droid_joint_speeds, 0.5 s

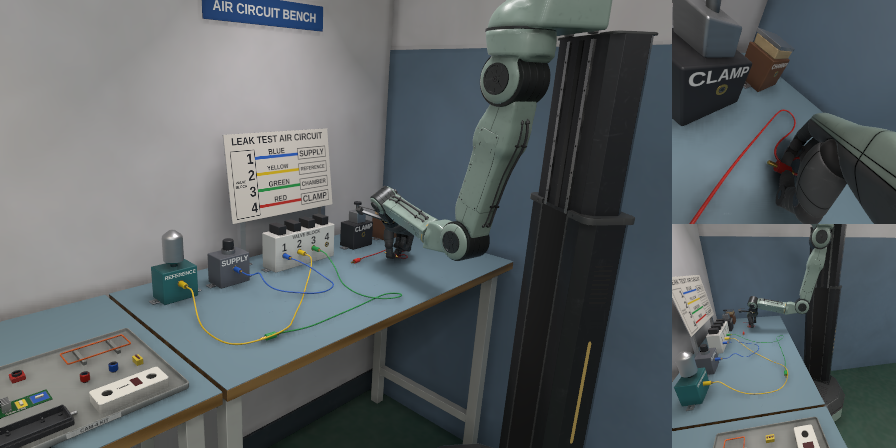R joints 65 8 93 -34 -87 69, 196 -500 822, 2 -2 -100, -72 -70 0, 0, tips 17 42 128, 24 67 132, 8 55 73, -14 52 65. Torso joints 702. Base. Camera 616 1113 1413, -13 -95 -28, -99 12 3

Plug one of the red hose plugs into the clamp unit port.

[0.00, 0.00, 0.00, 0.00, 0.00, 0.00, 0.92, -0.002, -0.049, 0.018, -0.010, 0.055, 0.018, 0.000, -0.009, 0.028, 0.000, -0.008, 0.028, 0.000, 0.000, 0.000, 0.000]
